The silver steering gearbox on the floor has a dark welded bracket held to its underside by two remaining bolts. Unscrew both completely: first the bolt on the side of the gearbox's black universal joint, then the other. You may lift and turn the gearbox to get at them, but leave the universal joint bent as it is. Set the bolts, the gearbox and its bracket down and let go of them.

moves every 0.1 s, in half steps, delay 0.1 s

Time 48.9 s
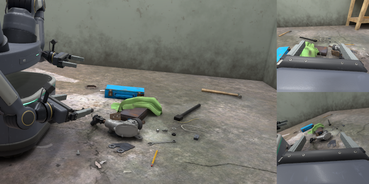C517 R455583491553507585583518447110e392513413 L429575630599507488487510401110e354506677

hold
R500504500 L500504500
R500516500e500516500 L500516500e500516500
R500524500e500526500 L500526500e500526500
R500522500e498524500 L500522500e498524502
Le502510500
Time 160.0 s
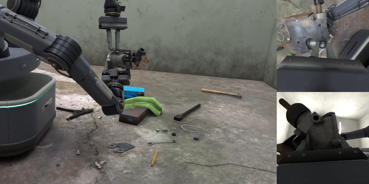C517 R484549555499426567403516516077e445536476 L479541550512597478405505469021e413438587

L500496500513606476500
L498498500513604474500
L498498500511604476500
L498498500513604476500
L500498500513604476500
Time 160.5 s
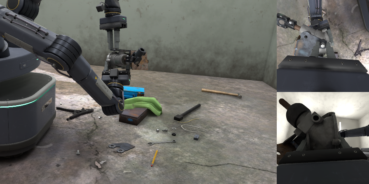C517 R484548555499426567403515516077e445536476 L479541550512597478425523562021e416440597

L498498500513602478500
L498498502513604476500
L498498500513606476500
L498498500511602478500
L500498500513604476500
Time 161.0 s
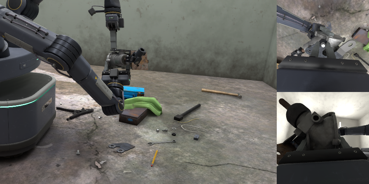C517 R484548555499426567403515516077e445536476 L479541550511597478515520597021e419443604

L500498500513606476500
L498498500513606476500
L498498500511604476500
L498498500513604476500
L500500500513604476500e517524528
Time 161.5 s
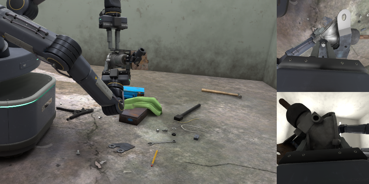C517 R484548555499426567403515516077e445536476 L479541550511597478591499542021e422447611

L500498498513606476500
L498498500513604476500
L498498500511604476500
L498498500511604476500
L500498500511596476500
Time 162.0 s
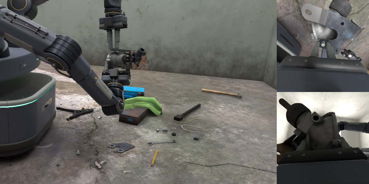C517 R484549555499426567403515516077e445536476 L479541550511597478582479447021e426453618

L500498500508560486500
hold
L498498500500502498500
L498498500
hold
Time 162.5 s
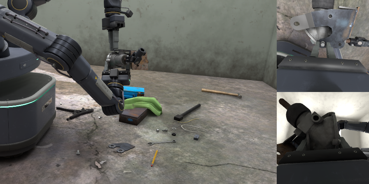C517 R484548555499426567403515516077e445536476 L479541550512597479555476420021e427455621

L498498500500500500479
hold
hold
L500498500
hold
hold
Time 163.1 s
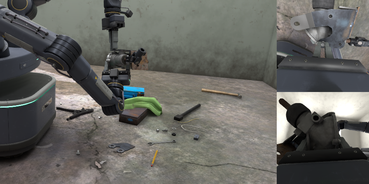C517 R484549555499426567402515516077e445536476 L479541550512597479555476420011e427455621

L500498500498492502500
L500498500494456510500
L498498500492418518500
L498498500489400522500e493484480
L498498500487396524500
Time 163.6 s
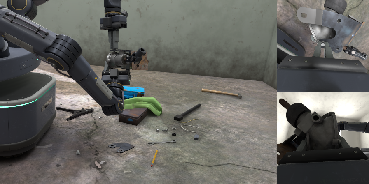C517 R484549555499426567402515516077e445536476 L479541550511597479584479450011e426453619

L498498500487394524500
L498498500489396522500
L498498500487394524500
L498498502487396524500
L498498500487396524500
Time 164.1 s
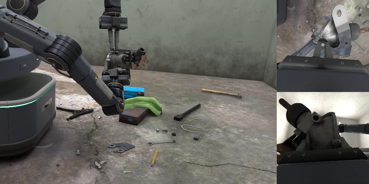C517 R484549555499426568403516516077e445536476 L479541550512597478589500545011e423448613

L496498500487396524500
L496498500487396524500
L496498500487396524500
L496498498487396526500
L496500498487396524500
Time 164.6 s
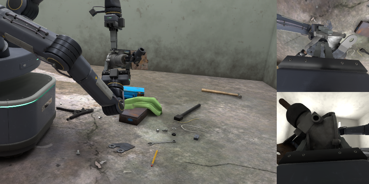C517 R484548555498426567403516516077e445536477 L479541551512597478510521597011e419443605

L496500498487396524500e493492476
L494498498487398524500
L496498498487398524500
L496498498487398524500
L496498498487398524500
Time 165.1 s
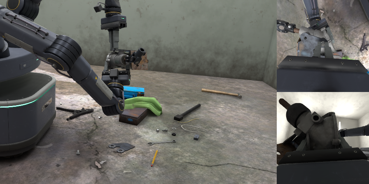C517 R484548554499426567403516516077e445537476 L479541551512597478422523559011e416440598

L496498496487396524500
L496498496487396524500
L498498496487396524500
L498498498487396524500
L498498498487394522500
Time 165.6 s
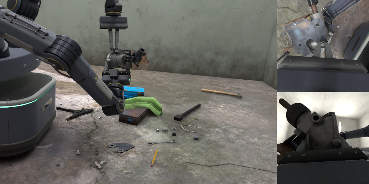C517 R484548554499426567403516516077e445537476 L479541551511597478406503466011e413438589

L498498498487394522500e493498468
L498498498489402522500
L500498498494438514500
Le496502482
hold
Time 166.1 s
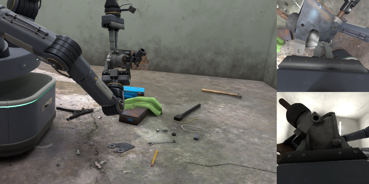C517 R484548554499426567402515516077e445537477 L479540551511597479457485411011e411438581

L500498498500500498500
hold
hold
L500498500500502498510
hold
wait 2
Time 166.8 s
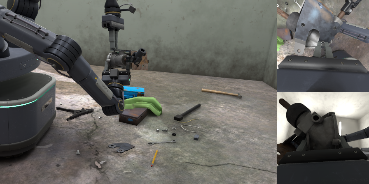C517 R484548554499426567402515516077e445537476 L479540551512597479457485411011e410438580

hold
hold
L498500500500508498500
L498498500504544490500
L498498500510582482500
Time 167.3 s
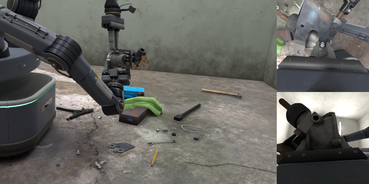C517 R484548555499426567403515516077e445536476 L479541550512597478451487414021e411438580

L498498500513600478500
L498498500511604476500
L500498500511604476500
L500498500513604476500
L498496500513606476500
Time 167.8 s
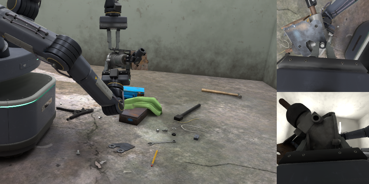C517 R484548555499426567403516516077e445536476 L479541550512597478401509488021e413438589

L498496500511604476500
L498498500511602476500
L500500500513606476500
L498498500513606476500
L498498500513604476500
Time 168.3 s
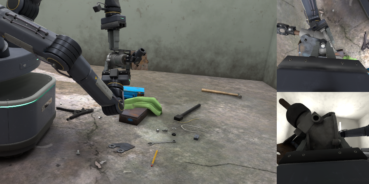C517 R484548555499426567403515516077e445536476 L479541550511597478439524576021e416440597

L498498500513606476500
L498498500513606476500
L500498500511604476500
L500498500511602476500e517520532
L498498500513604476500
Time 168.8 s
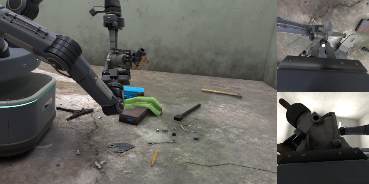C517 R484548555499426567403515516077e445536476 L479540550511597478535517592021e419443605

L498498500513602476500
L500498500513602476500
L500498502513602476500
L498498500513604476500
L498498500513606476500
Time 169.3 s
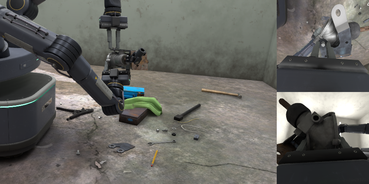C517 R484548555499426567403515516077e445536476 L479540551511597478597494524021e422448612

L498500500513606476500
L500498500513606476500
L498498500513606476500
L498498500511596476500
L498498500506560486500
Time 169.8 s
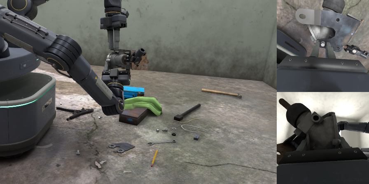C517 R484548555499426567403515516077e445536476 L479541550511597479570477432021e426453618

hold
hold
L500498500500500498500
hold
hold
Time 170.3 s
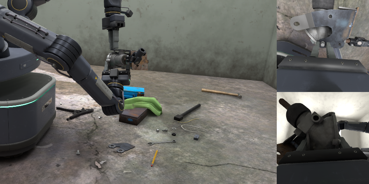C517 R484548555499426567403515516077e445536476 L479540550512597479555476420021e426454620

L498498500500500500479
hold
L498500500
hold
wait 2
L498498500498492502500
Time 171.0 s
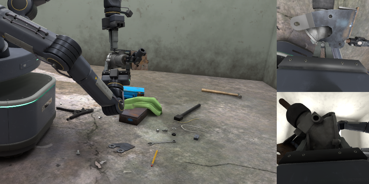C517 R484549555499426567402515516077e445537476 L479541551512597479555476420011e426454620

L498498500494456510500e502498496
L498498500490418518500
L498498500489400524500
L498498500487396524500
L498498500487396524500
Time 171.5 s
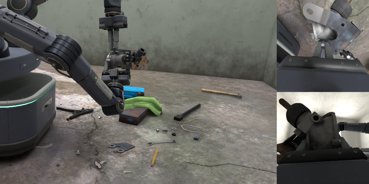C517 R484549555499426568403516516077e445536476 L479541550511597479593482468011e425452617

L498498500487394524500
L498498500489398524500
L498498500487398524500
L498498500487398524500
L496498500487396524500
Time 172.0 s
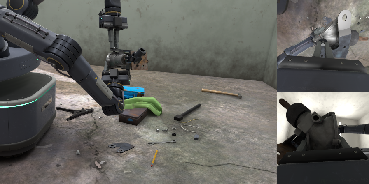C517 R484549555499426567403516516077e445536477 L479540551511597478584502554011e422446611

L496498500487396524500
L496500500487396524500
L496500498487396524500
L496498498489398524500e495492476
L496498498487394526500
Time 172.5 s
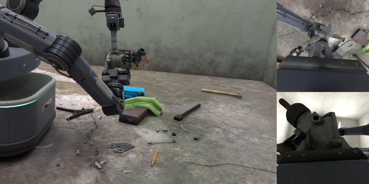C517 R484549555498426567403516516077e445537477 L479540551512597478491523597011e418442603

L496498498487398524500
L496498498487396524500
L496498498487394524500
L496498498487396524500
L496498498487396524500
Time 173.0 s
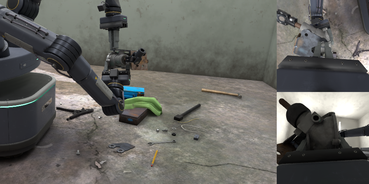C517 R484548554499426567403516516077e445537477 L479540551512597478416521550011e416439596

L498498496487398522500
L498498496487398522500
L498498498487394524500
L498498498487396522500
L498498498487394522500
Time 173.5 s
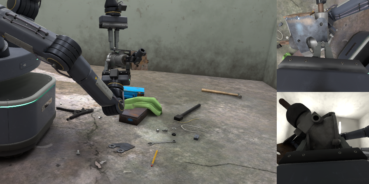C517 R484548554499426567403516516077e445537477 L479540551511597478415498448011e413438587

L498498498489404522500
L500498498494440514500
L500498498498478504500
hold
hold
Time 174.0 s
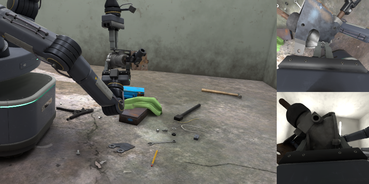C517 R484548554499426567402515516077e444537477 L479540551511597479457485411011e410437579

L500498500500500498510
hold
hold
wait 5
L498500500500508498500
L498500500504546490500
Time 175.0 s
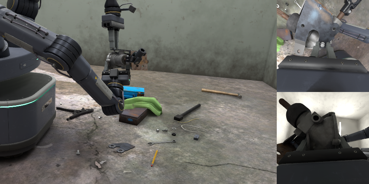C517 R484548555499426567402515516077e445536476 L479540551512597479457486411021e410437579

L498498500511586480500
L498498502513604476500
L498498500513608476500e515506544
L500498500513610474500
L500496500513610474500
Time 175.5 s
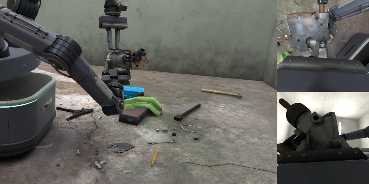C517 R484549555499426567403516516077e445536476 L479541550512597478407503462021e413438587

L498496500513610476500
L498498500513610476500
L498498500513606476500
L498498500511602476500
L500498500506566484500
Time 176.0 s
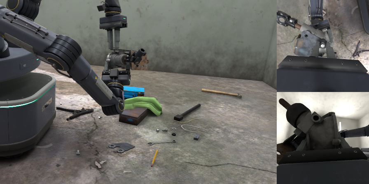C517 R484548555499426567403516516077e445536476 L479540550512597478423522559021e416440596

hold
hold
hold
L498498500500500500479
hold
L498500502
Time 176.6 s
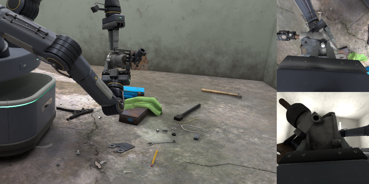C517 R484549555499426567403515516077e445536476 L479540550512597478445525580021e417440599

hold
hold
hold
L498498500498476506500
L498498500494432516500
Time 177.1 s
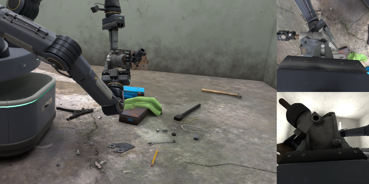C517 R484549555499426567403516516077e445536476 L479540551511597478443525578011e417440599

L498498500489402522500
L498498500487392524500
L498498500487392524500
L498498500487392524500
L498498500487392524500
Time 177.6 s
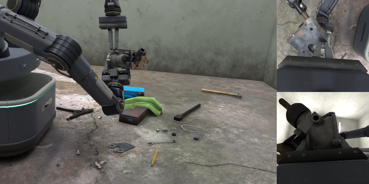C517 R484548555499426568403516516077e445536476 L479540550512597478401512498011e414438591

L498498502487392524500e493498468
L498498502487392526500
L496500500487390526500
L496498500491414520500
L496494500496458510500
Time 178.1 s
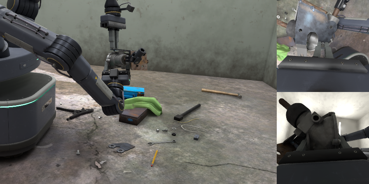C517 R484549555499426567403516516077e445536476 L479540551512597478448487415011e411437582

L496492502
L496490502
L496486502
L496482504
L496482504
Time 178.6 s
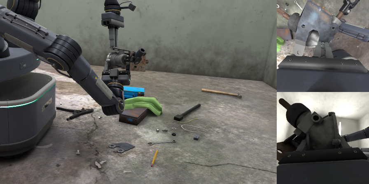C517 R484548555499426567403516516077e445536476 L479538551512597478457485411011e409437581

L496480504
L496478506
L496474506
L498478504
L498488502
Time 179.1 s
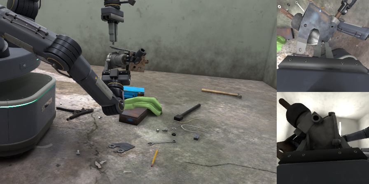C517 R484548555499426567403516516077e445536476 L478532552512597478456485411011e406435582

hold
hold
hold
L496488504500504498500
L492480508502510498500
L486480518504524494500
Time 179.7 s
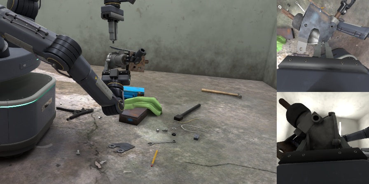C517 R484549555499426567403516516077e445536476 L478531553512597478455485412011e405434583

L479486527506538492500
L475498541508554488500
L473510549510566486500
L472518555510572484500
L472520559510574484500
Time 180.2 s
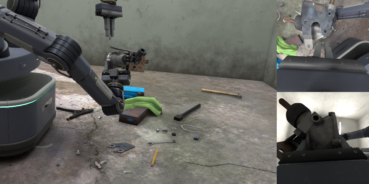C517 R484549555499426567403516516077e445536476 L472530561512597480423496436011e401431592

L474522557512574484500
L476524557512576484500
L476526557512576484500
L476528557512574484500
L476530557512576484500
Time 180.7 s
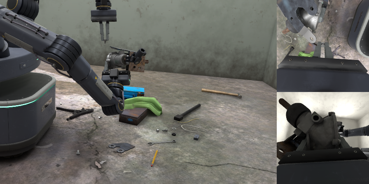C517 R484549555499426567403516516077e445536476 L466536577513597482401513501011e398431605

L478530555512574484500
L481532553514574484500
L482534556514576482500
L483536554514576484500
L483536552516574484500
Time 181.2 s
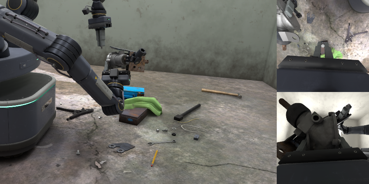C517 R484548555499426567403516516077e445536476 L460546593515597484429522567011e397433615

L483538552516574482500
L485540552516576482500
L485542548518574484500
L487544548520576483500
L489546544520574483500
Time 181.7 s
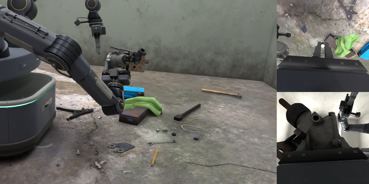C517 R484548555499426567403516516077e445536476 L456557606520597487492515599011e399437624

L491548544520574483500
L491548542522572483500
L491550542524572483500
L493552538524572483500
L495552536524572483500
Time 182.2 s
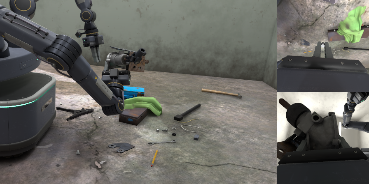C517 R484548555499426567403516516077e445536476 L454571618527596490558492581011e405444633

L497554532528570483500
L499556530530568483500
L501556526530568483500
L503558526533570481500
L503556526535566481500
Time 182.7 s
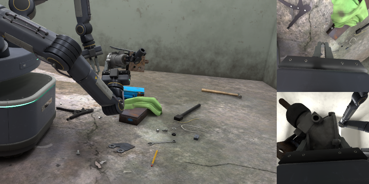C517 R484548555499426568403516516077e445536476 L453587626536593493591466523011e422454628

L503560524536568483500
L507560520538566483500
L508560514540566483500
L510560510542564483500
L510562506542562483500
